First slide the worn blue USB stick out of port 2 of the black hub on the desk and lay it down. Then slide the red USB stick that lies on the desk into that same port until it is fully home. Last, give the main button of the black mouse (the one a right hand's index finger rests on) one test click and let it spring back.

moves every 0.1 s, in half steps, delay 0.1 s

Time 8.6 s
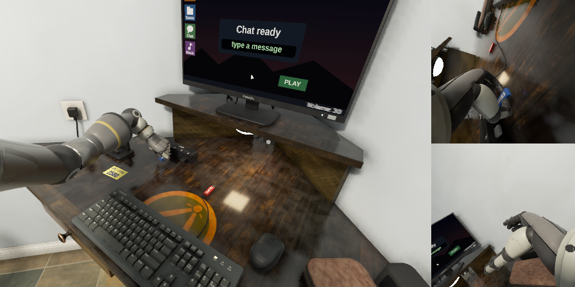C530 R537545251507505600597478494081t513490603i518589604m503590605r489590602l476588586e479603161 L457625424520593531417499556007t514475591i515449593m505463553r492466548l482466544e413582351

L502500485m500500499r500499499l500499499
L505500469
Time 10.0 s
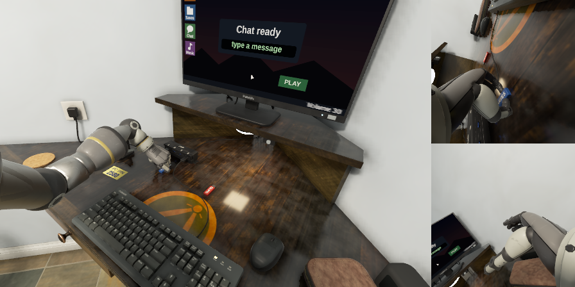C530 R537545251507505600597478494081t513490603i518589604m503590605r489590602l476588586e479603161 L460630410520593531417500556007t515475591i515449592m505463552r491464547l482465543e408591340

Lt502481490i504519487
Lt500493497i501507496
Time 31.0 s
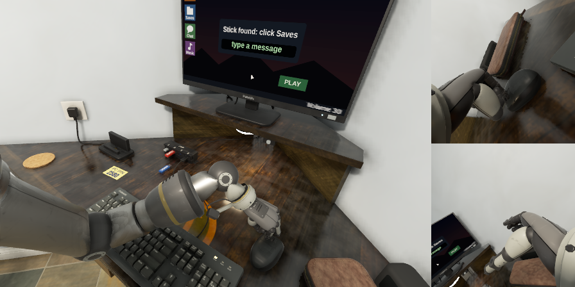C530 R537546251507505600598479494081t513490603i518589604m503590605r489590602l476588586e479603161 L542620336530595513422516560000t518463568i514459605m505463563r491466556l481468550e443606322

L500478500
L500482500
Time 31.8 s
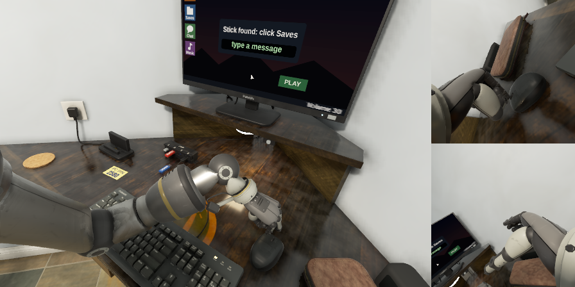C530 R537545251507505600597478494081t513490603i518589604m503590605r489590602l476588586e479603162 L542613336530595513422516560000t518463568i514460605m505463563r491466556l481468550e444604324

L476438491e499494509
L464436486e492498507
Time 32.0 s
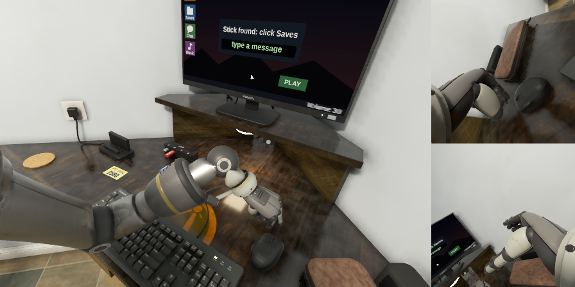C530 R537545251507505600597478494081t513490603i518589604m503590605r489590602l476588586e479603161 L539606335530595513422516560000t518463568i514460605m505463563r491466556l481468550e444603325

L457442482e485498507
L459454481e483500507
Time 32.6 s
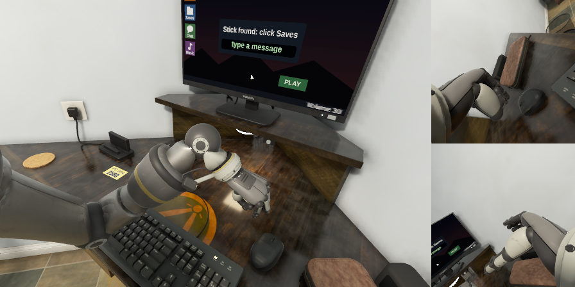C530 R537546251507505600597479494081t513490603i518589604m503590605r489590602l476588586e479603161 L529594330530595513422516560000t518463568i514460605m505463563r491466556l481468550e440603327

hold
hold
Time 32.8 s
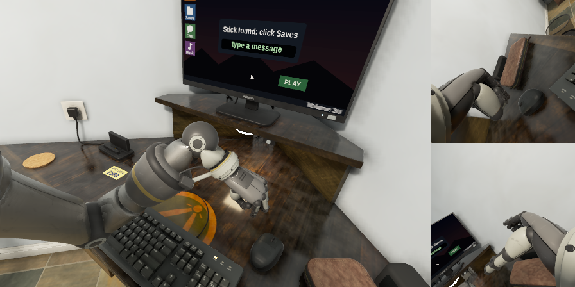C530 R537545251507505600597478494081t513490603i518589604m503590605r489590602l476588586e479603161 L528593330530595513422516560000t518463568i514460605m505463563r491466556l481468550e440603327

L500500500
hold
Lt499500507i499493502m500500503r500501501
Lt498507525i499479504m500498517r500502511l500501505
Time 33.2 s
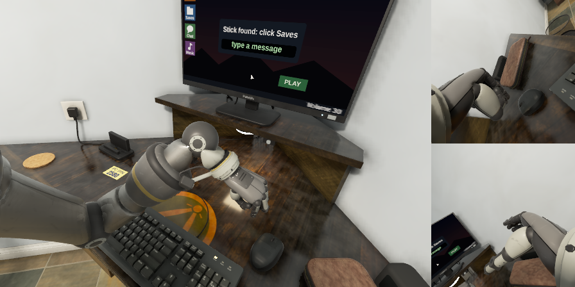C530 R537545251507505600597478494081t513490603i518589604m503590605r489590602l476588586e479603162 L528593330530595513422516560000t518463569i514459605m505463564r491466556l481468550e440603327

Lt496528536i500463502m499481535r499494531l500499522
Lt496543528i503460498m498454537r498463544l498479539
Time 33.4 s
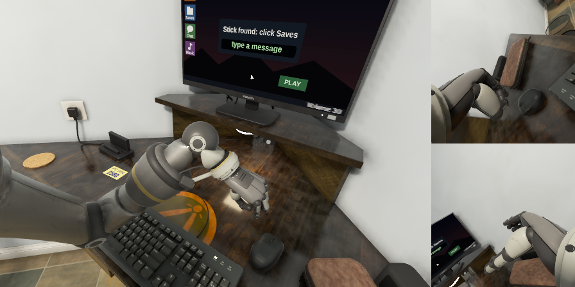C530 R537545251507505600597478494081t513490603i518589604m503590605r489590602l476588586e479603162 L528593330530595513422516560006t516469592i513440608m504461582r492468569l482469558e440603327

Lt497539512i504472496m499455524r498448535l495454533
Lt499522501i504485497r499456515l495447513
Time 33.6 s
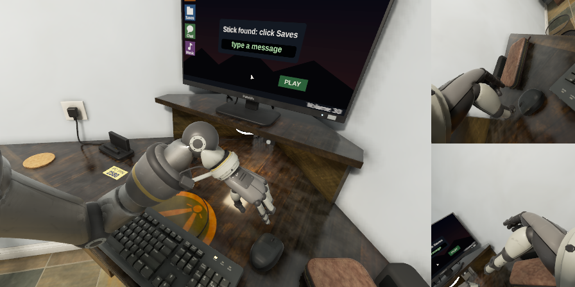C530 R537545251507505600597478494081t513490603i518589604m503590605r489590602l476588586e479603162 L528593330530595513422516560054t514494605i515421607m503435603r490449597l480460583e440603327

Lt500511498i502494498m500486500r500478501l498467498
Lt500505499m500492500r500489498l500485495
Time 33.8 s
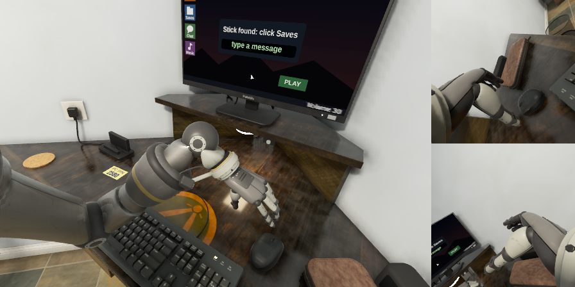C530 R537545251507505600597478494081t513490603i518589604m503590605r489590602l476588586e479603162 L528593330530595513422516560081t513508604i518413605m503416606r489417603l476418589e440603327

Lr500493499l500495497
Lm500497500r500495499l500496498
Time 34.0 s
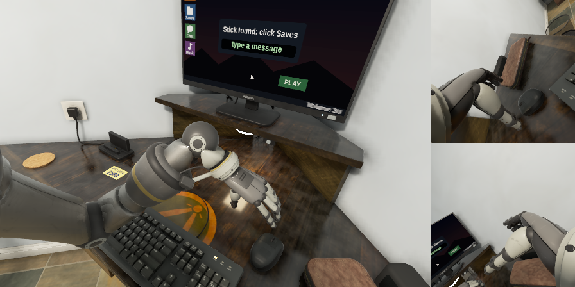C530 R537545251507505600597478494081t513490603i518589604m503590605r489590602l476588586e479603162 L528593330530595513422516560081t513510603i518411604m503411606r489412603l477414587e440603327

hold
Ll501500500
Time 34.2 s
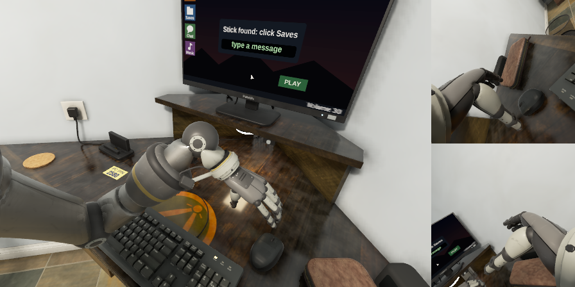C530 R537545251507505600597478494081t513490603i518589604m503590605r489590602l476588586e479603162 L528593330530595513422516560081t513510603i518411604m503410606r489410602l476412586e440603327

Ll500499500
hold
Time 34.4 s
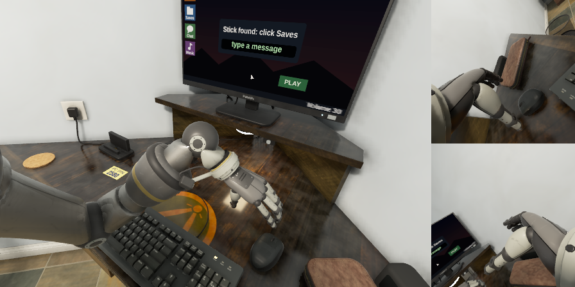C530 R537545251507505600597478494081t513490603i518589604m503590605r489590602l476588586e479603162 L528593330530595513422516560081t513511603i518411604m503410606r489410602l477413586e440603327

hold
hold
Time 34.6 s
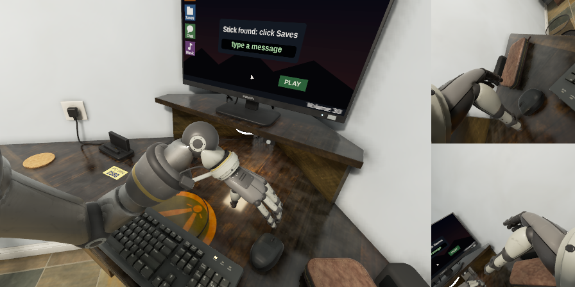C530 R537545251507505600597478494081t513490603i518589604m503590605r489590602l476588586e479603162 L528593330530595513422516560081t513511603i518411604m503410606r489410602l477413586e440603327

hold
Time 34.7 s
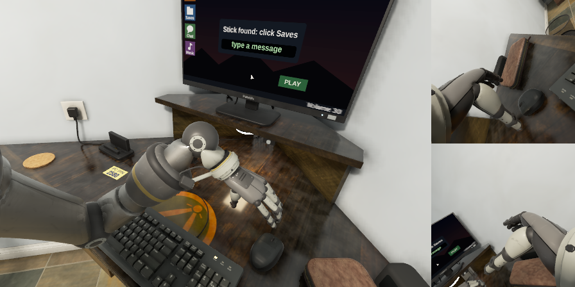C530 R537545251507505600597478494081t513490603i518589604m503590605r489590602l476588586e479603162 L528593330530595513422516560081t513511603i518411604m503410606r489410602l477413586e440603327

hold
hold
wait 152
done
